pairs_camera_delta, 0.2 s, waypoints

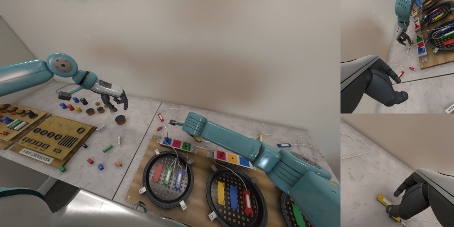R 127 96 586, 0 67 74, 56 -61 55, 14, tips 15 27 125, 15 67 125, 7 43 74. L -220 -22 497, 0 67 74, -97 19 -16, 14, tips 15 -26 124, 15 -67 126, 6 -44 74. Base. Head 16 48. Camera 523, 0 -67 -74

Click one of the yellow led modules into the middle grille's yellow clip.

R: position x=+0 y=+4 z=+4 rotation rx=+0.2 ry=+0.1 rz=-0.3 grip=+1 thumb thumb_x=+0 thumb_y=-1 thumb_z=+0 index index_x=+0 index_y=+1 index_z=+0 middle middle_x=+0 middle_y=+1 middle_z=-1 | L: position x=-1 y=+0 z=+0 rotation rx=-0.5 ry=-0.2 rz=+0.0 grip=-1 thumb thumb_x=+0 thumb_y=+0 thumb_z=-1 index index_x=+1 index_y=+0 index_z=-1 middle middle_x=+0 middle_y=+0 middle_z=+0 | base forward=+0 left=+0 turn_left=+0.0 | head pan=-0.2 tilt=+0.0
